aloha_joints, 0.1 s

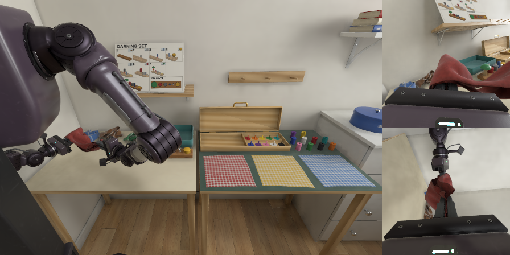R joints -40 32 -11 103 -15 37 -83, 337 -135 1018, 73 68 0, 0 0 100, 5. L joints -9 11 -20 82 -27 21 -15, 481 -11 1005, 68 -73 0, -71 -67 -22, 4. Torso joints 944. Base. Camera -467 -350 1482, 84 -26 -48, -30 -95 -2
[-0.156, 0.189, -0.345, 1.431, -0.476, 0.368, -0.267, 0.04, -0.706, 0.563, -0.195, 1.799, -0.262, 0.653, -1.453, 0.05, 0.944, 0.000, 0.000, 0.000]

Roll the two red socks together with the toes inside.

[-0.163, 0.163, -0.307, 1.425, -0.520, 0.357, -0.133, 0.00, -0.677, 0.562, -0.197, 1.783, -0.267, 0.646, -1.441, 0.00, 0.944, 0.000, 0.000, 0.000]
